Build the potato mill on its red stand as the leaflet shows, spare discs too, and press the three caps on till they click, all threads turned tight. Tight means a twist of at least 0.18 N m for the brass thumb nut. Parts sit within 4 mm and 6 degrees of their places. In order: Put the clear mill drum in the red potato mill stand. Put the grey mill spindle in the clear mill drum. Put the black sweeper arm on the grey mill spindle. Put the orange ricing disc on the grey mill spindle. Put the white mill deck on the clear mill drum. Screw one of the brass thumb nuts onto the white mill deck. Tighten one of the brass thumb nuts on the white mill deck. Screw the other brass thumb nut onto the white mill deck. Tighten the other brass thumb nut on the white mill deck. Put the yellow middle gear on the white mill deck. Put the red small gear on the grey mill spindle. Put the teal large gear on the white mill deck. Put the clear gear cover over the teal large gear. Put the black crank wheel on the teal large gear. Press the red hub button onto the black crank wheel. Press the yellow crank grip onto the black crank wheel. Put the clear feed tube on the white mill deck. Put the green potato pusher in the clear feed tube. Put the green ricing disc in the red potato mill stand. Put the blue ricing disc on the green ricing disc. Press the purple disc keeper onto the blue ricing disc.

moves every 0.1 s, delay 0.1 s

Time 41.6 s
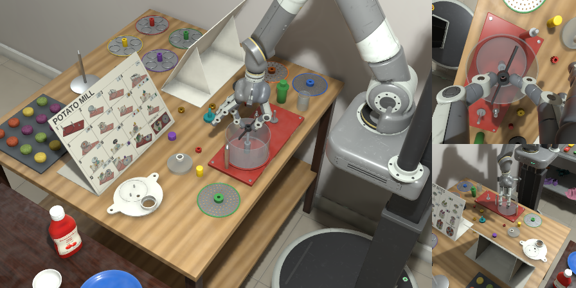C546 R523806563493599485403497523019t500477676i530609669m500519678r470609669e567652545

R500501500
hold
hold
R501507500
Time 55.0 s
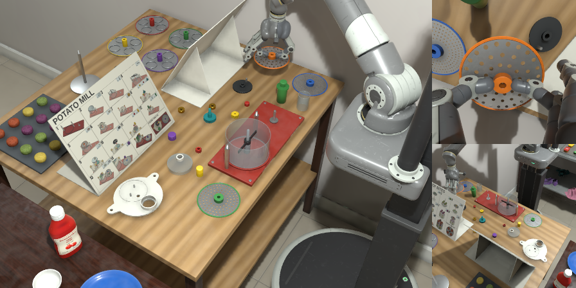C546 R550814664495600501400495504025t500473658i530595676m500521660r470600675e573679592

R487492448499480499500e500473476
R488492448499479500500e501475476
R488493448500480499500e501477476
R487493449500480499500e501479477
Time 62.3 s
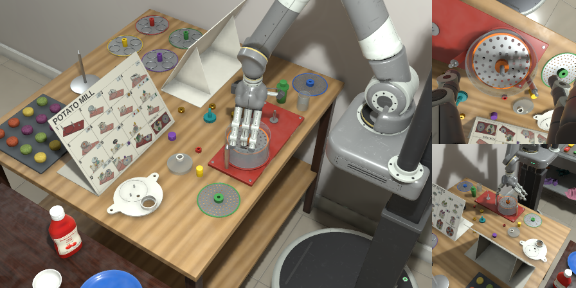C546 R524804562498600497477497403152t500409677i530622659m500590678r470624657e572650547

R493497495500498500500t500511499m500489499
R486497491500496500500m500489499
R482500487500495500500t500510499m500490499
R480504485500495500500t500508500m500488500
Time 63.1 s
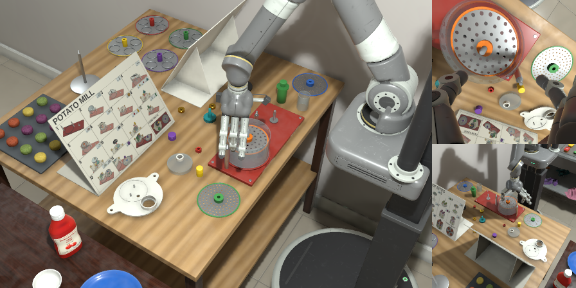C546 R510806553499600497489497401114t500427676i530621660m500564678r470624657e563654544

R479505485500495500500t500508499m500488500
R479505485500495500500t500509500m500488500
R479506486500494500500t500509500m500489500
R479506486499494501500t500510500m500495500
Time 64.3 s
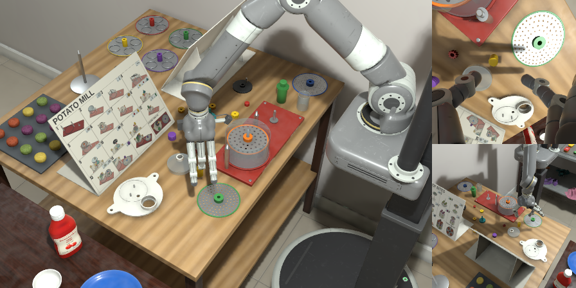C546 R481813534501600497515497401067t500450676i530620661m500540678r470624657e544669538

R479505485500495501500t500504500i500505496
R479505485500495500500i500503497
R479505486500495500500i500504496
R479506486500495501500i500502498
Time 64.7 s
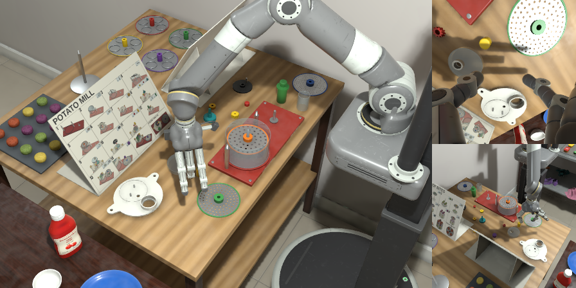C546 R471816527501600497523497403067t500453676i530623659m500543678r470624657e538676535

R479506485500494501500
R479505485500494500500
R479505485500495500500
R479506485500495501500
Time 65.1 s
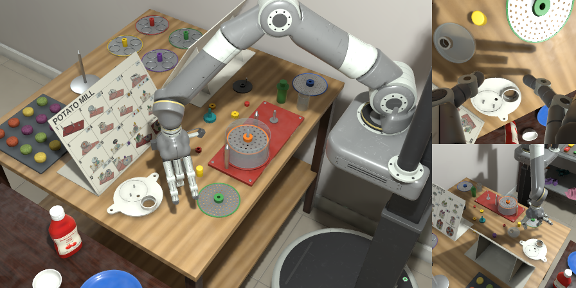C546 R462818521502600497532497405066t500454676i530625657m500543678r470625657e533683532

R479505486500494501500
R479505486500494500500
R479506485500495500500
R479506485500495501500
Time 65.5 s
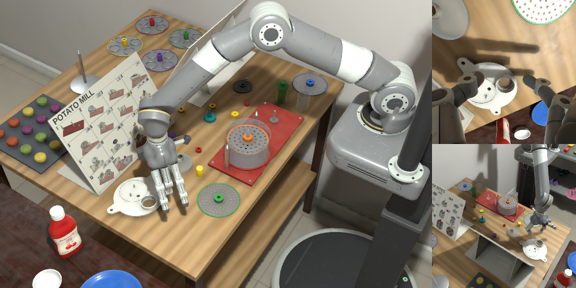C546 R452821514502600497540497408066t500454676i530625657m500543678r470625657e527692529

R480506486500494501500
R482509487500495500500
R487515491500497500500
R494519496500499501500
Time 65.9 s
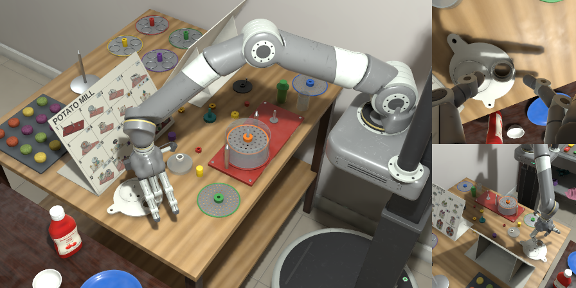C546 R443824508502600497547496412066t500454676i530625657m500543678r470625657e523703525

R498513499
hold
hold
R501506501
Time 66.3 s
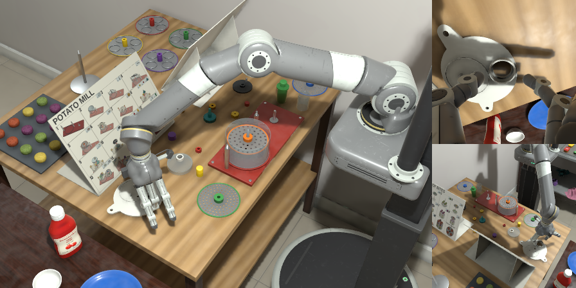C546 R442829508502600497547497412066t500454676i530625657m500543678r470625657e522705525

R501512501
R501513501
R500510500
R500506500
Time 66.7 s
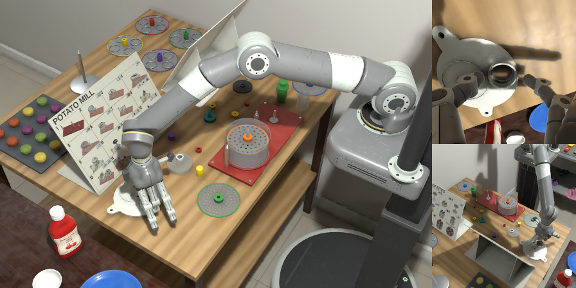C546 R443834508502600497547497412066t500454676i530625657m500543678r470625657e521708525

hold
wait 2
Rt500505500m500495500
hold
Rt500505500m500494500
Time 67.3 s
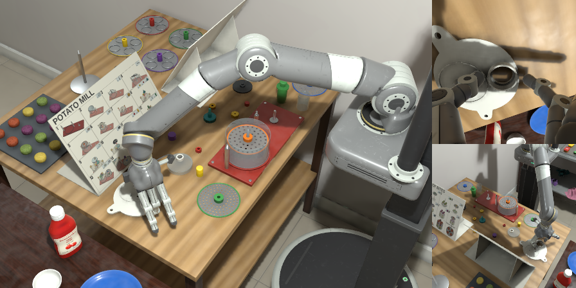C546 R443835508501600497547497412062t500456676i530625657m500542679r470625657e521709525

Rt500505500m500494500
Rt500505500m500494500
Rt500505500m500494500
Rt500505500m500494500
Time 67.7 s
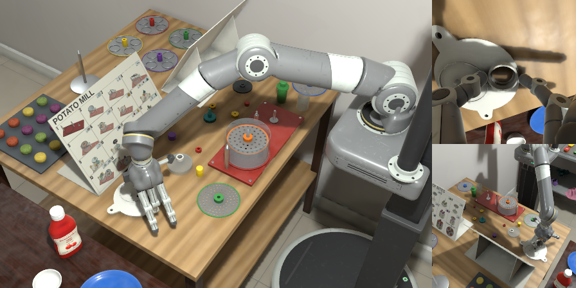C546 R443835508501600497547497412051t500461676i530625657m500535679r470625657e521709525

Rt500507499i500497502m500489497r500498502
Rt500514497i500493506m500478493r500493506
Rt500520494i500493506m500469489r500493506
Ri500492506m500471489r500492506
Rt500521494i500492506m500469489r500492506
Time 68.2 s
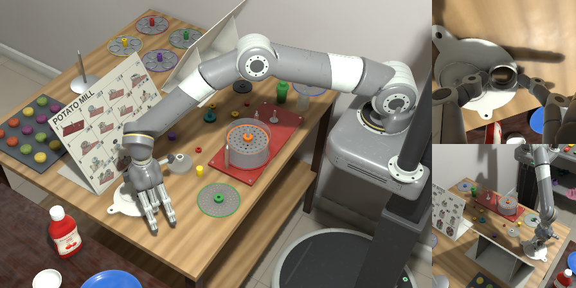C546 R443835508501600497547497412047t500462676i530618662m500533678r470619662e521709525

Ri500492506r500492506
Ri500492505r500492505
Ri500492505r500492505
Ri500492505r500492505
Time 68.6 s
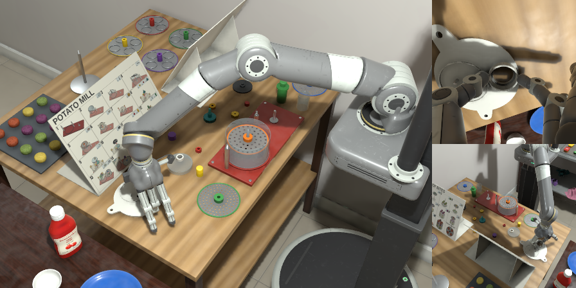C546 R443835508501600497547497412047t500463676i530608669m500533678r470609669e521709525

Ri500492505r500492505
Ri500492504r500492504
hold
hold
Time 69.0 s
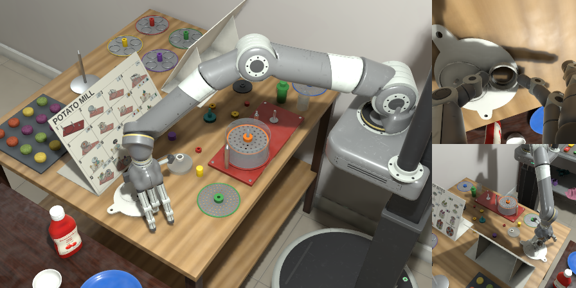C546 R443835508501600497547497412047t500463676i530599675m500533678r470599675e521709525

R500497500i500497501r500496501
R500492500
R501489500
R501488501
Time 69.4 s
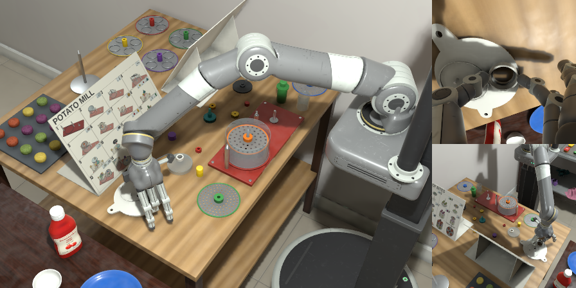C546 R443833508501600497547497412047t500463676i530595676m500533678r470594676e522707525

R500490500
R500495500
hold
hold
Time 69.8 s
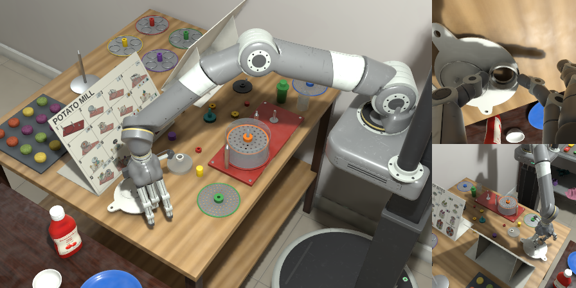C546 R443830508502600497547497412047t500463676i530595676m500533678r470594676e522705525

hold
R501485501
R503471502
R513462507500499501500
R525464513e520455509
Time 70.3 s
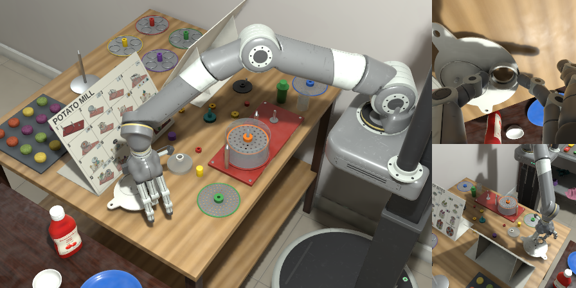C546 R444821509501600497547497412047t500463676i530595676m500533678r470594676e526696527

R534472520500499501500e524454512
R542482523500498501500e526458516
R545486525499498501500e527462518
R545487525499498500500
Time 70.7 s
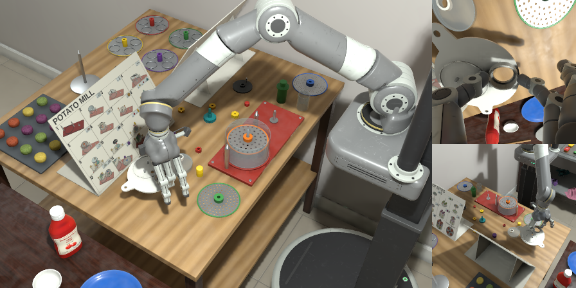C546 R460811517499600497550498413047t500463676i530595676m500533678r470594676e538676534

R545487525500497500500
R544488524500497501500
R544488524500498501500
R545488525499498500500
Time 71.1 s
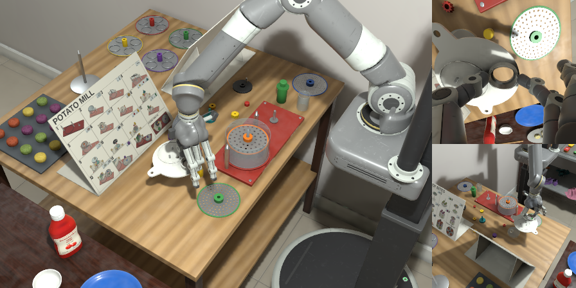C546 R480805528497600496553498415047t500463676i530595676m500533678r470594676e552662540

R545487524499498500500
R544488525500498501500
R544488524500498501500
R545488524499498500500
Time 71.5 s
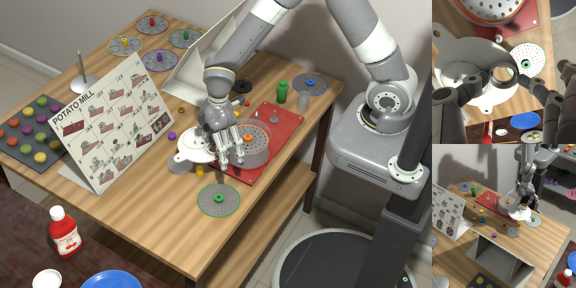C546 R501800539495600495556499417047t500463676i530595676m500533678r470594676e567652545

R545488525499497500500
R544488525500498501500
R544488525500498501500
R543490523499498501500
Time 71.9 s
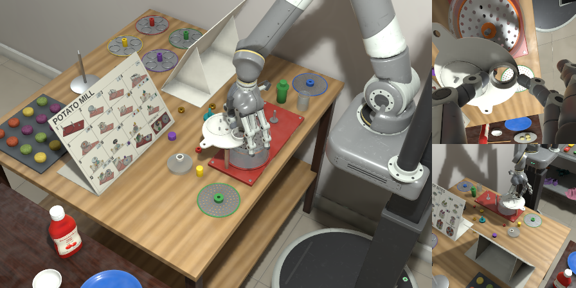C546 R521794549493600494559500419047t500463676i530595676m500533678r470594676e585644546

R534502519499498500500
R522514513
R510520506
R502519501e483507508
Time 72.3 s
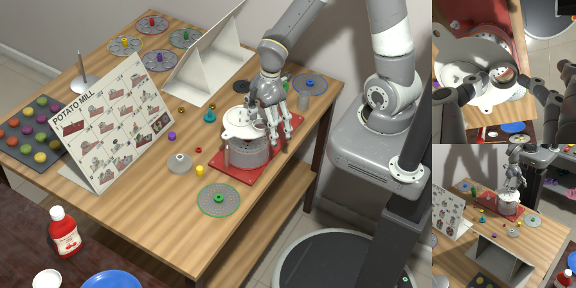C546 R534797556492599493561499421047t500463676i530595676m500533678r470594676e588644550

R500514500
R500510500
hold
hold
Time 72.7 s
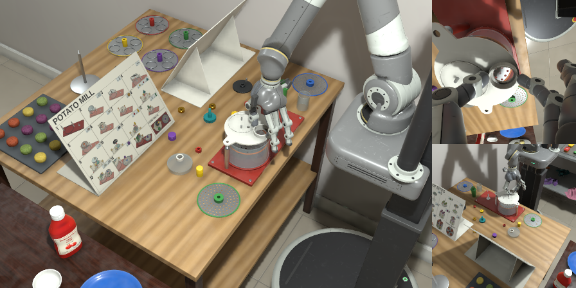C546 R534803556493600493561499421047t500463676i530595676m500533678r470594676e584646552

hold
hold
R500503500500500501500
R500505500500500502500
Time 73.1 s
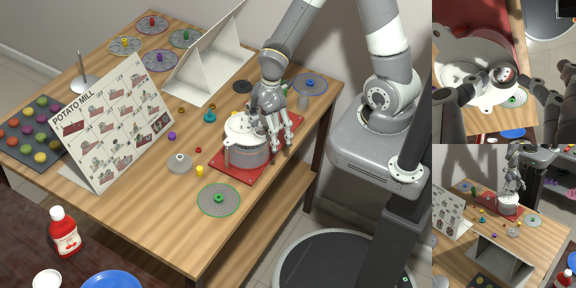C546 R534803556493599493561499421047t500463676i530595676m500533678r470594676e583647552

R500506500
R500505500
R500503500
hold
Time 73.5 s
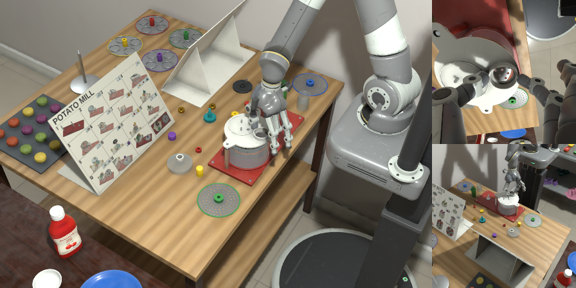C546 R534806556491599493561500421047t500463676i530595676m500533678r470594676e582648554

hold
R501506500
R500511500
R500508500
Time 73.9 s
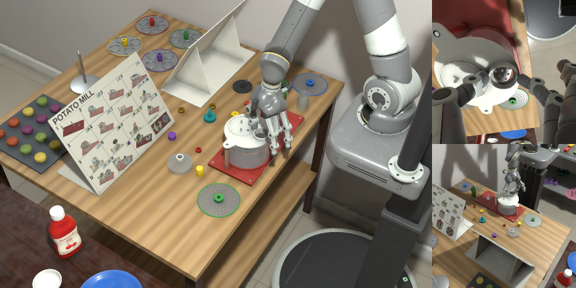C546 R535808556491599493561500421047t500463676i530595676m500533678r470594676e579649555

R500502500
hold
hold
Rt500510498m500484496
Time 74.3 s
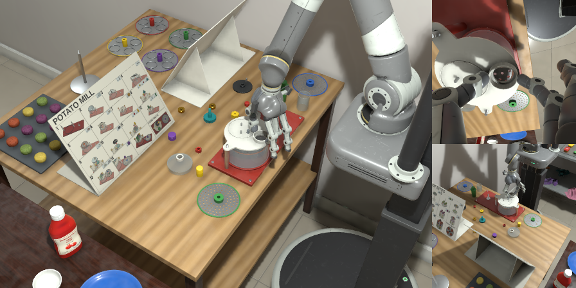C546 R534809556491599493561500421047t500463675i530595676m500533678r470594676e579649555

R500501500500500500500t500499500m500499500
Rt500499500m500501500
Rt500498500m500502500
Rt500497500m500503500
Rt500492500i500508496m500509500r500509496
Rt500490500i500519490m500509500r500519490
Rt500490500i500520488m500506500r500518490
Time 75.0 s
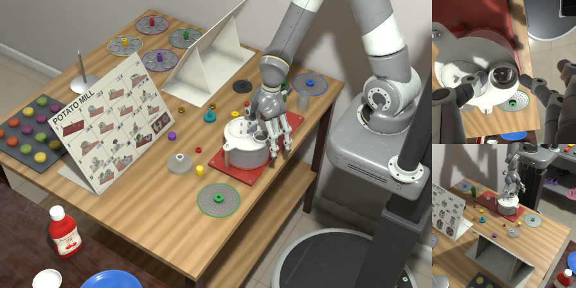C546 R534809556491599493561500421059t500458675i530599674m500540678r470599674e579649555

Rt500492500i500518488r500516490
Ri500512491r500513491
R500495500i500508493r500510492
R500487500t500498501i500504496r500506495
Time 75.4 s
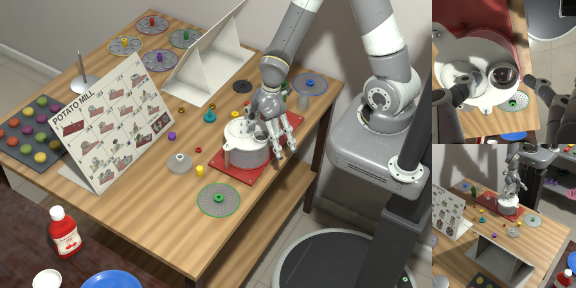C546 R534809556491599493561500421071t500450675i530621660m500543678r470620661e580649555

R501486500t500504501r500502498
R501493500t500505500i500502498r500505496
Rt500505500
Rr500502498
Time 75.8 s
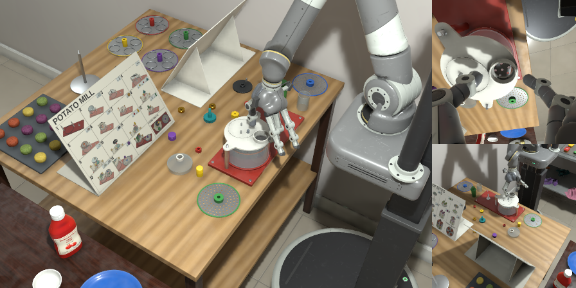C546 R535805556491599493561500421068t500452676i530624657m500543678r470623658e583647553

hold
R499492501t500508500m500492500
R497479504t500512500m500488500
R491479515500506499500t500512500m500489500
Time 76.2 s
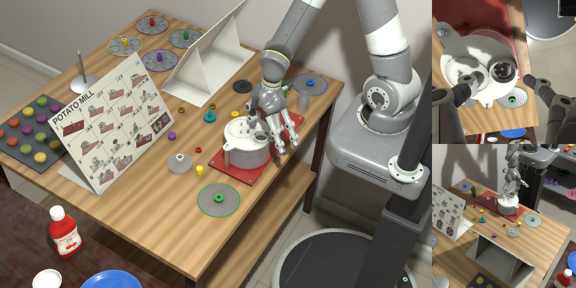C546 R534802557491599493561500421060t500456676i530624657m500540678r470624657e587645551

R482492530500518498500t500505499i500499501m500493499r500499501
R474506541500526498500t500503500i500501500m500497500r500500499
R472512544500528498500t500505499i500499501m500493498r500499501
R473513543500528498500t500511498i500494505m500484496r500494505
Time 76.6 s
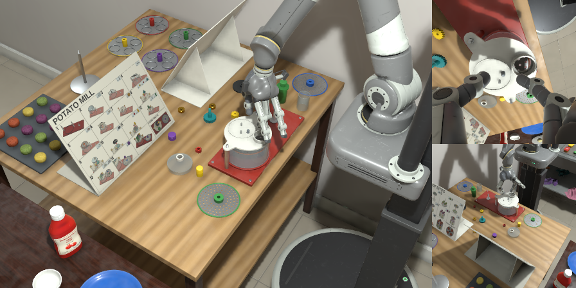C546 R525800571492600495535498406043t500465676i530625657m500531678r470623658e580649557

R474513542500528498500t500502500i500499500m500498500r500501500
R473514543500528498500i500502498m500506502e470522512
R473514543500528498500t500496501i500504497
R473514543500528498500m500505501
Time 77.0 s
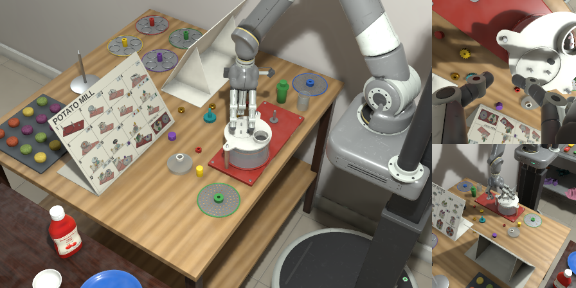C546 R514806590495600497492496400036t500469675i530624657m500528678r470624658e567659564

R473514543500528499500r500501499
R473514543499527499500
R474514543499527499500
R475516540499526499500
